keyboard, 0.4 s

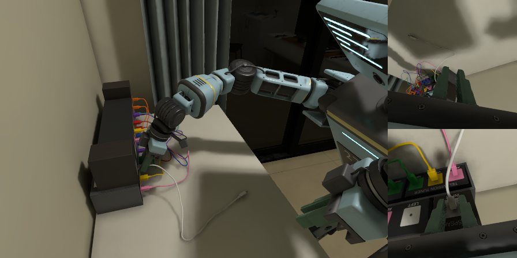R -177 516 560, -48 87 -12, 25 0 -97, 24. L 184 341 238, -39 86 32, -63 1 -77, 14. Base. Camera 1433, -1 56 83, 100 2 0

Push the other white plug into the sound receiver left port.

R> d38 r22 w1 q13 z8
